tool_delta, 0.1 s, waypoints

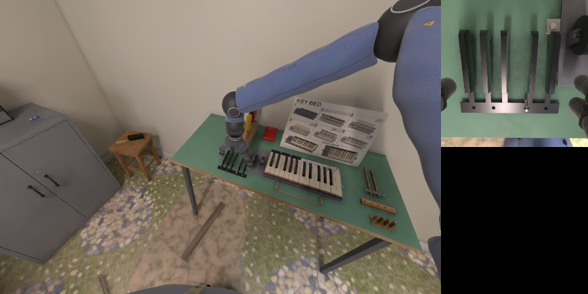R 78 642 586, 9 98 18, 89 0 -45, 140, tips 0 -82 177, 15 81 178, -15 81 178. Base. Camera 704, 0 69 73, 100 1 0

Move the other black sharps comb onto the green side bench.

R512521481495497532501t500500500i500500500m500500500 B500500500
